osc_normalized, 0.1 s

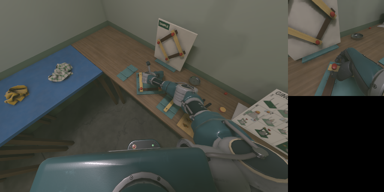R 707 -169 49, 70 -6 -71, -1 -100 7, 21, tips 15 22 125, 15 73 125, 6 43 74, -10 40 66, -21 39 60. Base. Head -4 62. Camera 119 -6 727, 47 -3 -88, -6 -100 0

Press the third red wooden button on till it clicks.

[0.003, -0.005, -0.002, 0.000, 0.000, 0.000, 0.57, 0.000, 0.000, 0.000, 0.000, 0.000, 0.000, 0.000, 0.000, 0.000, 0.000, 0.000, 0.000, 0.000, 0.000, 0.000, 0.000, 0.000, 0.000, 0.000, 0.000]
